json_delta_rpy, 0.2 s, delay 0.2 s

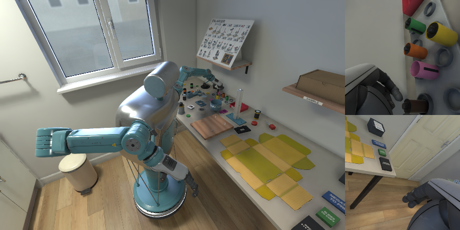R 382 -385 1042, 0 0 -100, 100 0 0, 96, tips 15 -12 123, 21 106 124, 4 106 125. L 329 838 803, 4 44 -90, -100 8 0, 14, tips 17 -27 106, 17 -67 108, 7 -44 74. Base. Camera 524 -662 1541, -36 74 -57, 92 38 -9

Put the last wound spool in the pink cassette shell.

{"left": {"position": {"x": 0.0, "y": -0.1, "z": -1.1}, "grip": 0.07, "thumb": {"thumb_x": 0.0, "thumb_y": 1.3, "thumb_z": 0.1}, "index": {"index_x": 0.7, "index_y": 1.8, "index_z": 0.1}}}
